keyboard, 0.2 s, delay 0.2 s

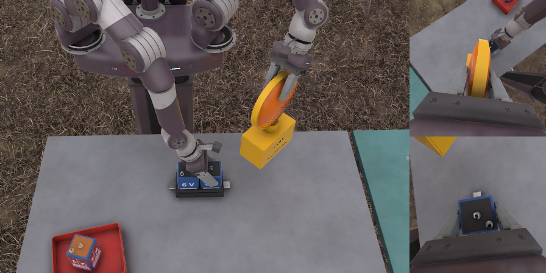R 27 1181 749, 48 88 1, 3 -1 -100, 70. L 193 869 810, -30 90 -33, -72 1 69, 44. Base. Camera 1266, 0 80 60, 100 0 0

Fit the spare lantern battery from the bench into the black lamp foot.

R> z24 L> x10
